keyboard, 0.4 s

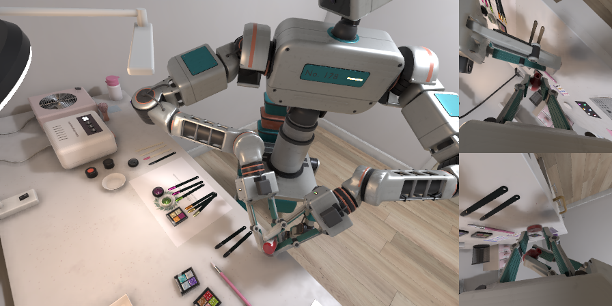R 171 573 307, 29 62 -73, 93 0 37, 39. L 170 530 282, -78 56 -30, 61 57 -55, 28. Camera 633, 7 66 74, 99 -11 0

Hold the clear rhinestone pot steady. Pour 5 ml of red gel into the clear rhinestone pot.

R> x6 L> a1 r3 s6 i14 q6 l7 x6
